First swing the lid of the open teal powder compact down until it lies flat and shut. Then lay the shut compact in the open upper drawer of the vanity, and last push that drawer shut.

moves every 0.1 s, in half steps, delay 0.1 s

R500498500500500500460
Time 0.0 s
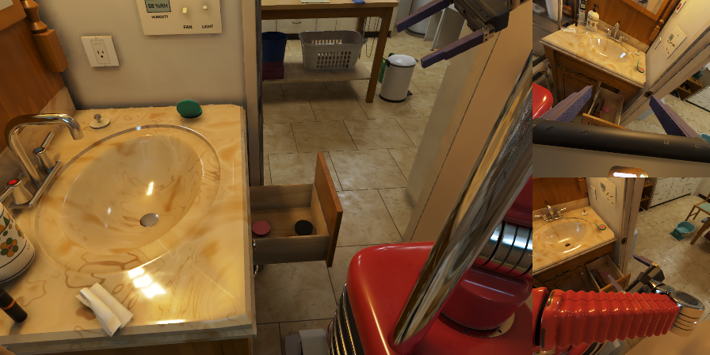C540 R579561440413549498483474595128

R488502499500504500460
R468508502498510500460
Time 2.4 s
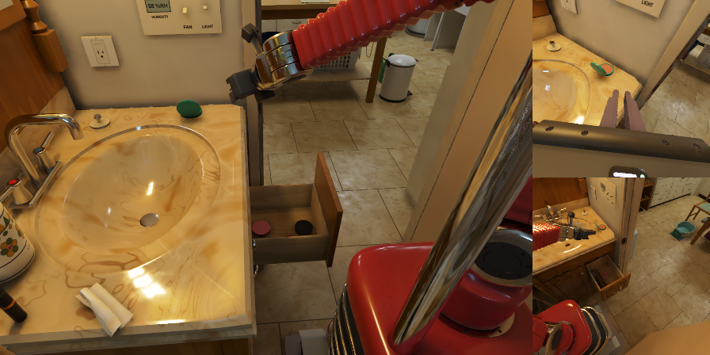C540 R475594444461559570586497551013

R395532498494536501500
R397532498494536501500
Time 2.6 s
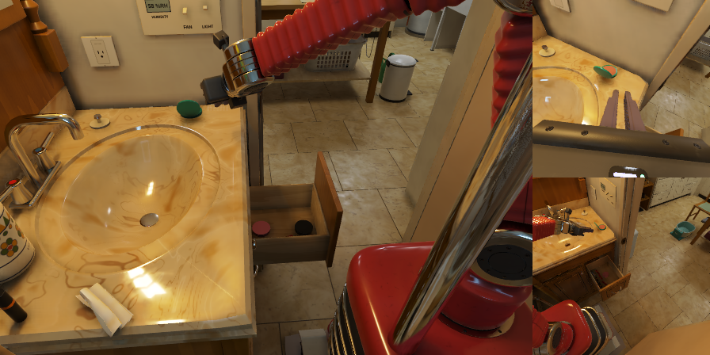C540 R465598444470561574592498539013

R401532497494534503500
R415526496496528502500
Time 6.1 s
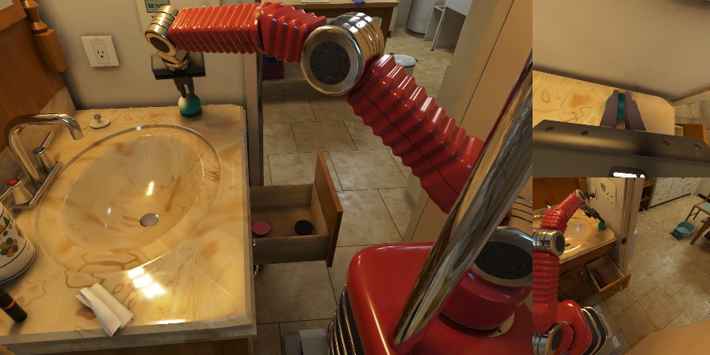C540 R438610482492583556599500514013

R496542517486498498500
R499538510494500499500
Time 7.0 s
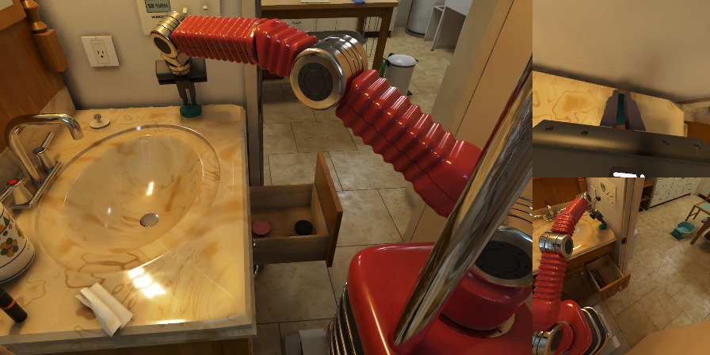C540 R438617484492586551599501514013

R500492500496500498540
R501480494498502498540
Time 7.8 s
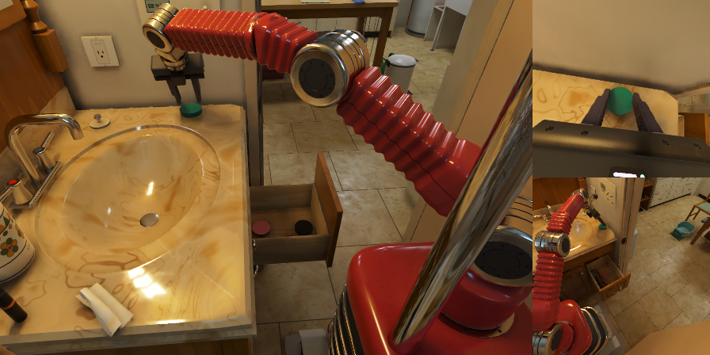C540 R439612478496586551600500507058

hold
hold
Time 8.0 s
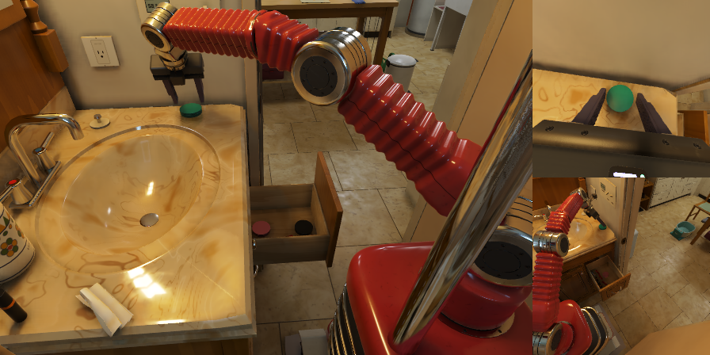C540 R439611478497586551600500507071

hold
hold
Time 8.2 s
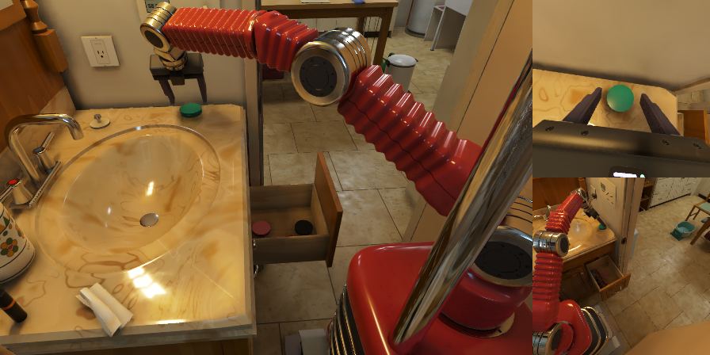C540 R439611478497586551600500507088

hold
R500498498
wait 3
R500508502500500500495
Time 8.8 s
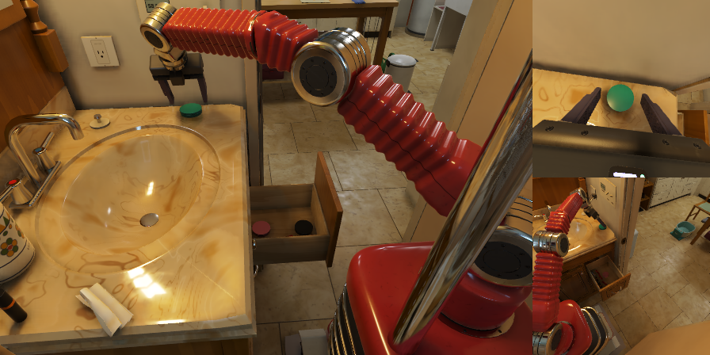C540 R439611477497586551600500507088

R500518504
R501526506
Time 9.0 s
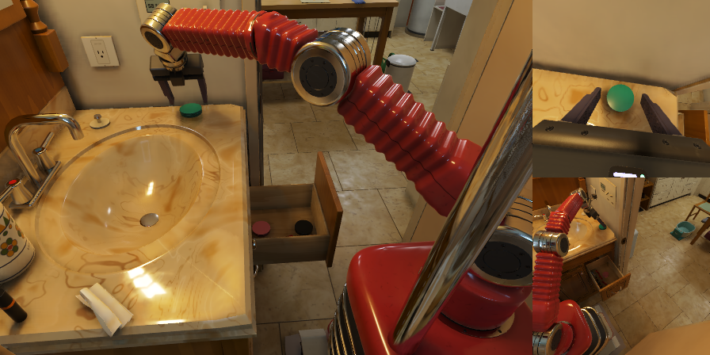C540 R439613478497586551600500507088

R499526506
R499526506500500500495
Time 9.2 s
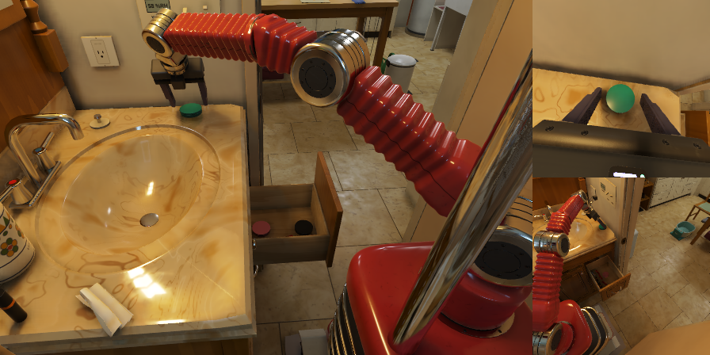C540 R439615478497586551600500507083

R499522506500500500496
R500512504
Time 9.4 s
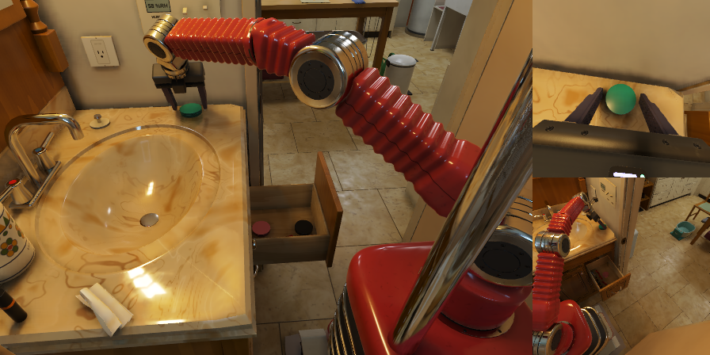C540 R439618479497586551600500507079

hold
hold
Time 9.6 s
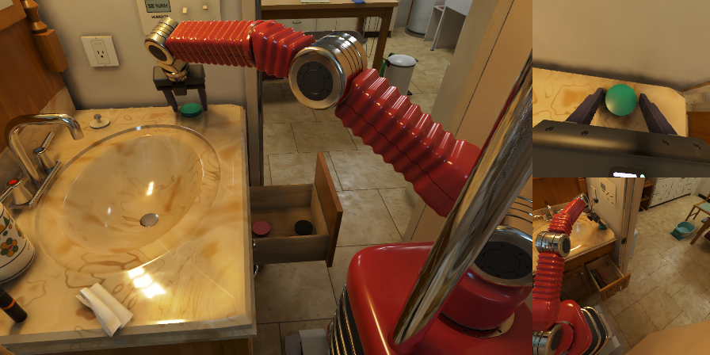C540 R439620479497586551600500507079

R500496498500500502495
hold
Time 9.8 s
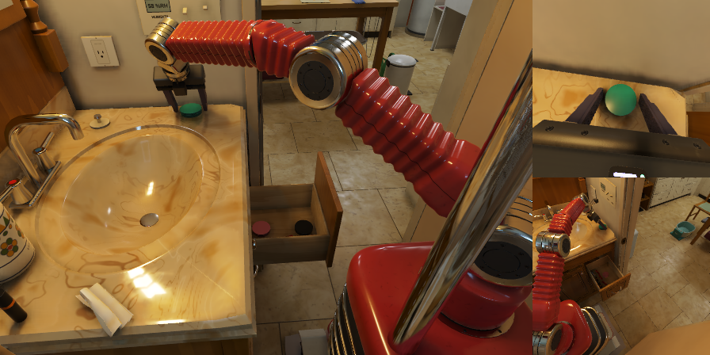C540 R439620479496586551600500507074

R500498498500500500495
R500500500
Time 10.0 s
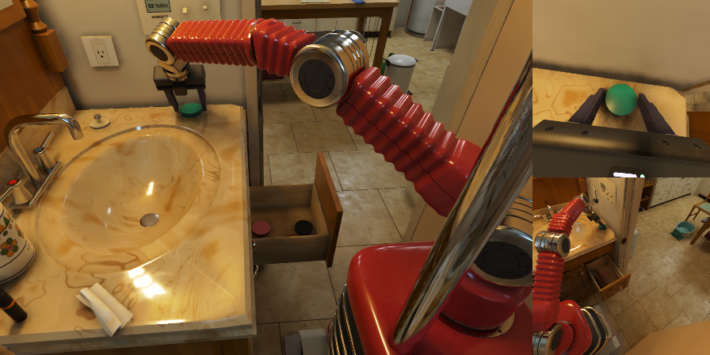C540 R439619479496586551600501507070

R500500500500500500495
hold
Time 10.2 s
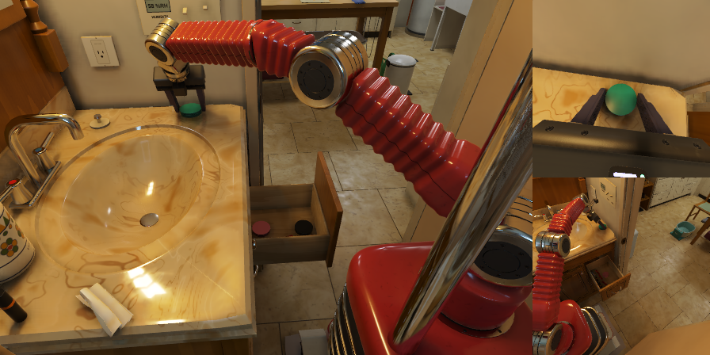C540 R439620479496586551600500507067

hold
hold
R502480498500500500495
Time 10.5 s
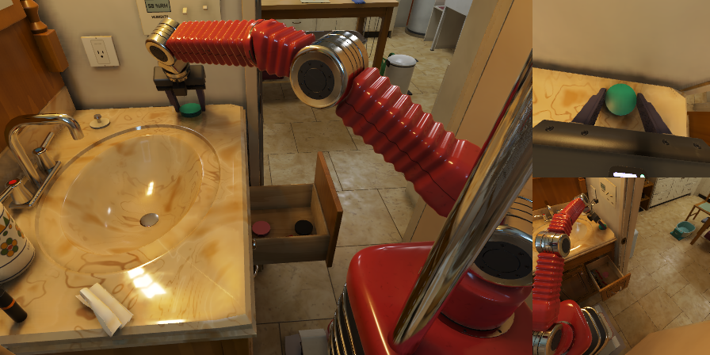C540 R439620479496586551600500507067

R507462493
R523444489
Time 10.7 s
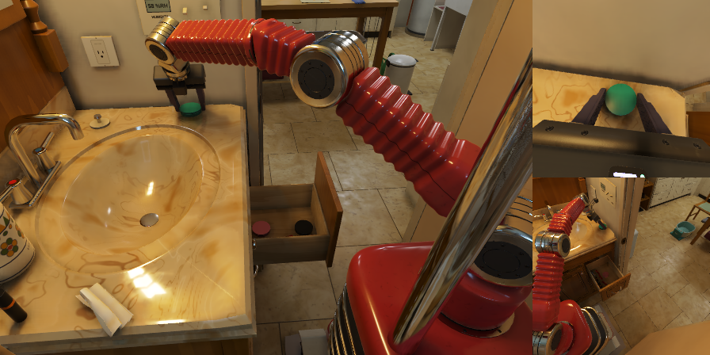C540 R439618479496586551600500507067

R543446487
R569458486
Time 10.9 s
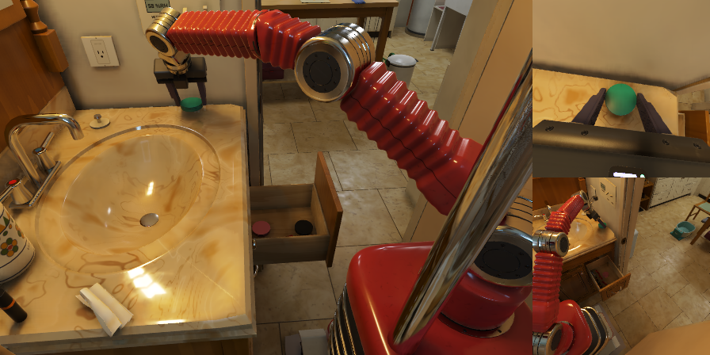C540 R441613478496586551600500507067

R587480484
R599492484
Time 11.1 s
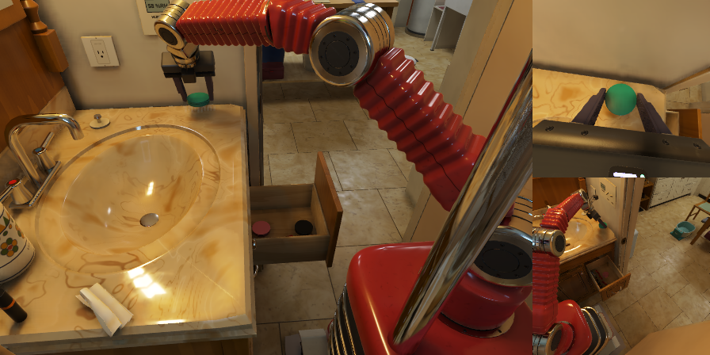C540 R449609477496586551600501507067

R603496484
R605496484
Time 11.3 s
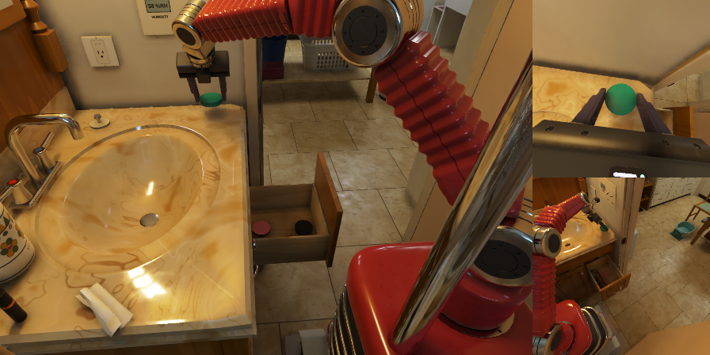C540 R461609475496586551600501507067

R603498484
R597498485
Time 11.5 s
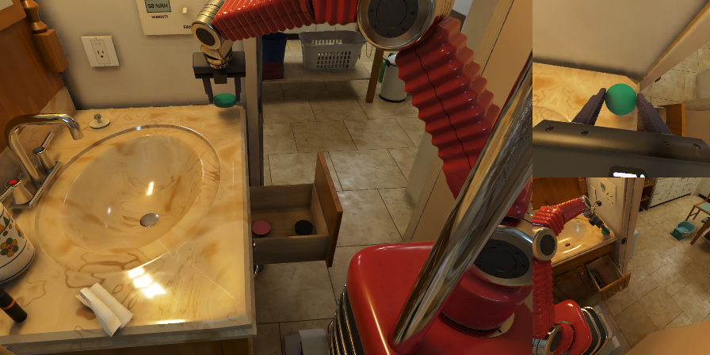C540 R472609473496586551600501507067

R587498488
R567496490
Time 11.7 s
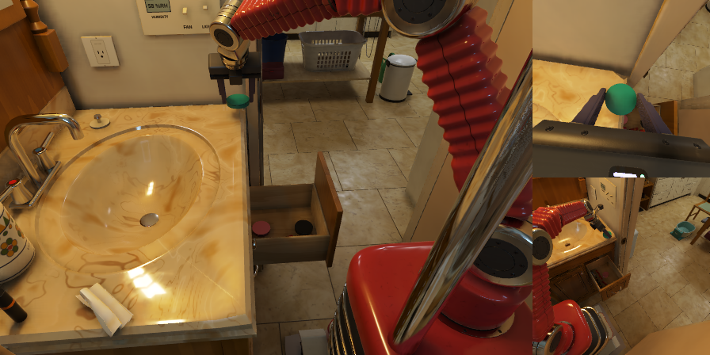C540 R479609472496586551600501507067

R545496493
R524498495
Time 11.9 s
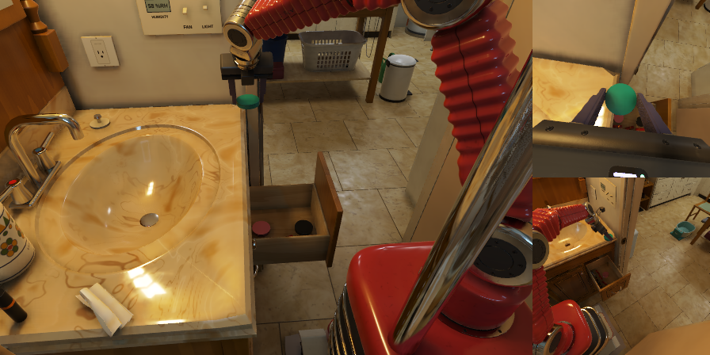C540 R485609471496586551600501507067

hold
hold
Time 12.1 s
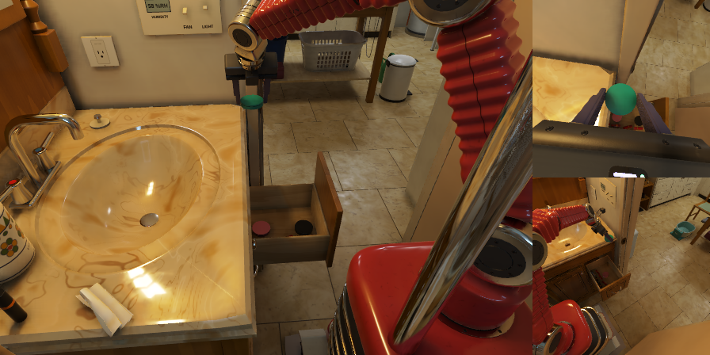C540 R487609471496586551600501507067

hold
R518506496
R538516494
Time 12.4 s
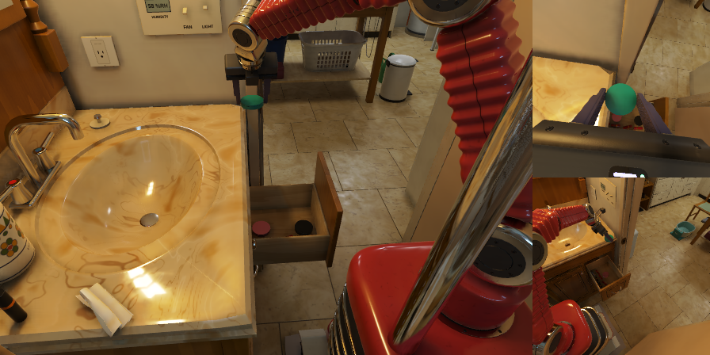C540 R487609471496586551600500507067

R561530491
R575542487
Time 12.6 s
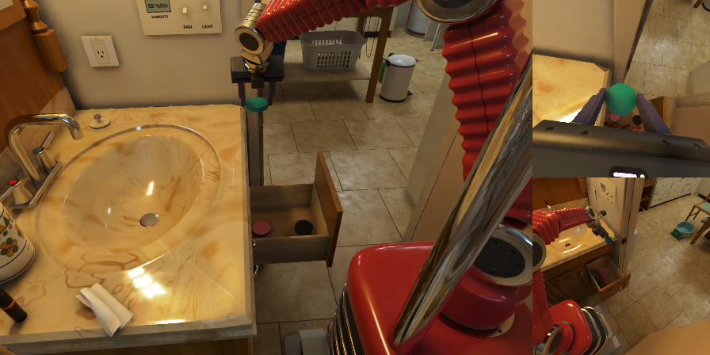C540 R491612470496586551600501507067

R581558487
R575572485
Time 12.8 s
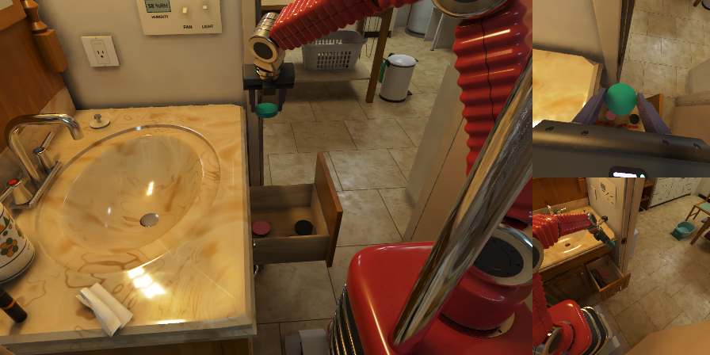C540 R501618468496586551600501507067

R561588489500500498500
R543596493
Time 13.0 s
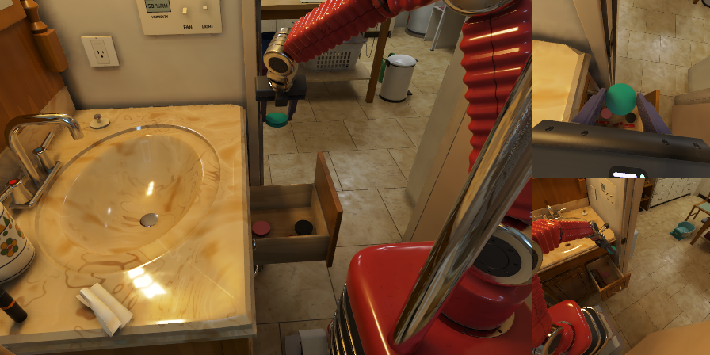C540 R507624467496586551600501507067

R526604497
R512608499
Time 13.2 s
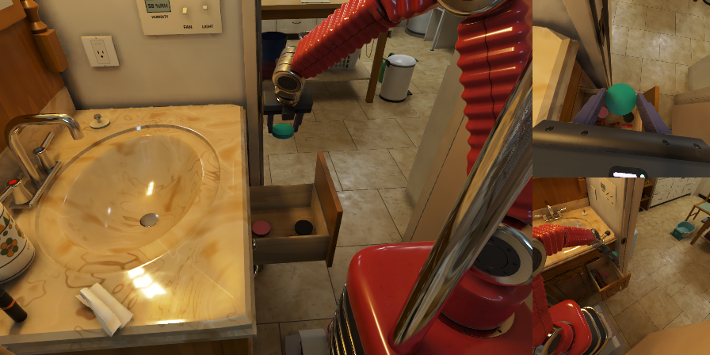C540 R510635467496586551600500507067

R504610500
R500610500
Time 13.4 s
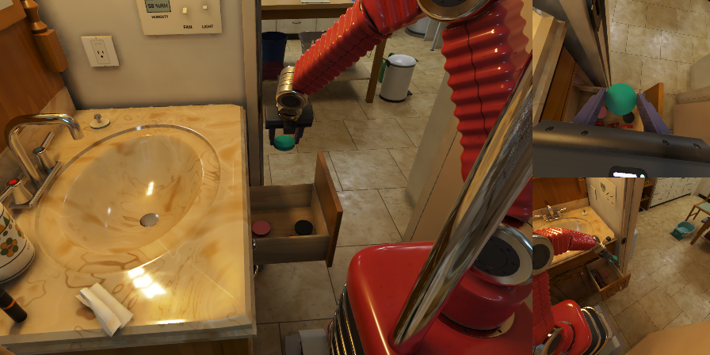C540 R511646467497586551600500507067

R500608500502500500500
R500608500
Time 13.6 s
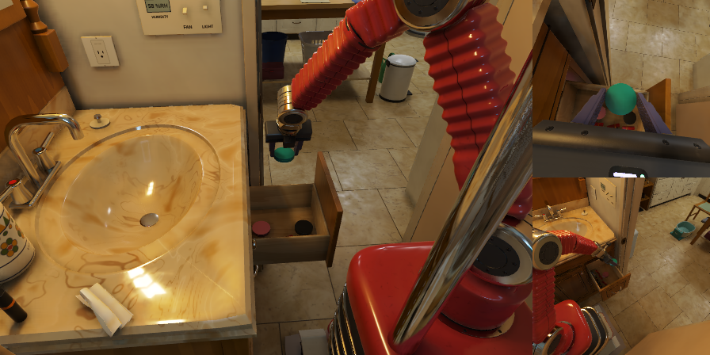C540 R511657467497586551600500507067

R500608502
R498608502
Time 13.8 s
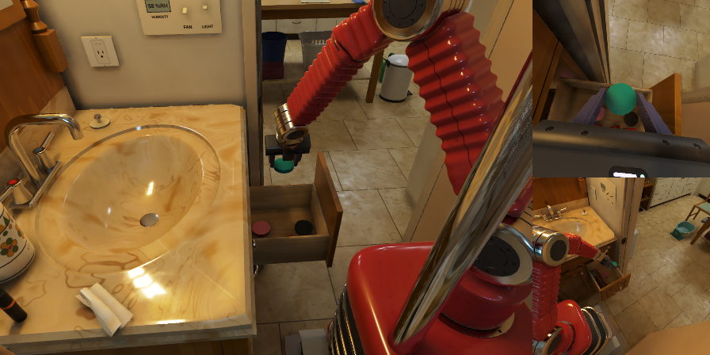C540 R511671467497586551600500507067

R498606502
R498606500
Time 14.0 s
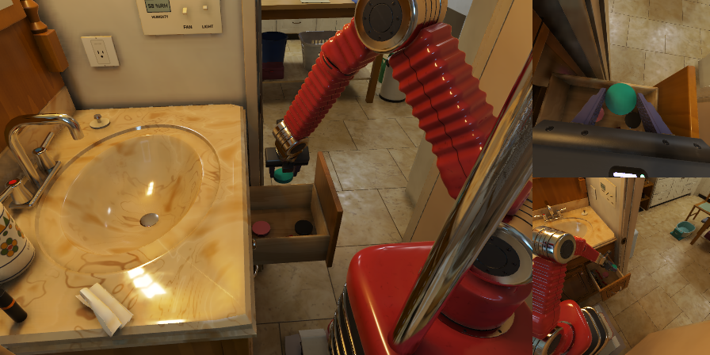C540 R511680467497586551600500507067

R500608500
R500608502
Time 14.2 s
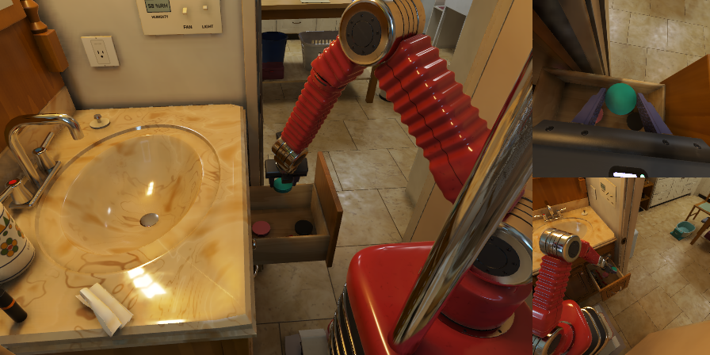C540 R511691467497586551600499507067

R498608504
R499606506
